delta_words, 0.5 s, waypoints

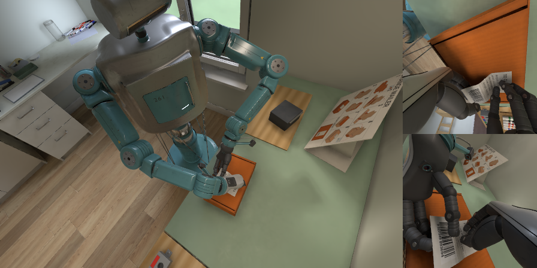R 22 785 231, -1 99 10, 98 -1 19, 9, tips 15 35 124, 21 59 126, 4 58 125. L -28 760 269, -25 18 -95, 44 -86 -27, 21, tips 15 -30 124, 21 -69 124, 4 -64 125. Base. Camera 1638, -12 84 53, 99 15 0

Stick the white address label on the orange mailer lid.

R left 2 down 6 tipaway 0 open 8t502495501i500500500m499508503 L left 10 up 5 away 20 tipaway 0 close 2t500500500i499506502m500500500 B500500500
